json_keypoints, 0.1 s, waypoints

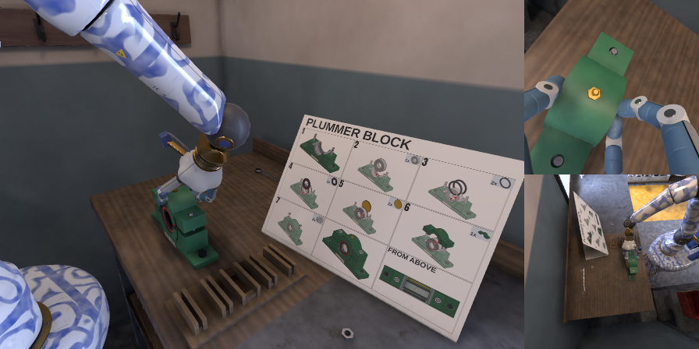R 444 -13 967, 17 64 -75, 96 -28 -2, 39, tips 0 -59 146, 9 8 143, -8 8 142. Base. Camera 51 -475 1292, 75 50 -43, 56 -83 1
{"arm": {"points": [424.1, -89.3, 1057.1, 415.9, -4.4, 967.7, 472.6, -21.1, 966.2], "thumb": [0.0, -59.3, 145.7], "index": [9.0, 8.4, 142.7], "middle": [-7.8, 7.8, 142.0]}, "base": [0.0, 0.0, 0.000]}

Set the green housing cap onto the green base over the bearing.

{"arm": {"points": [424.0, -89.5, 1048.4, 422.5, -6.8, 958.7, 464.9, -19.1, 957.5], "thumb": [0.0, -25.4, 140.7], "index": [10.2, -11.2, 137.0], "middle": [-7.2, -11.3, 135.6]}, "base": [0.0, 0.1, 0.000]}
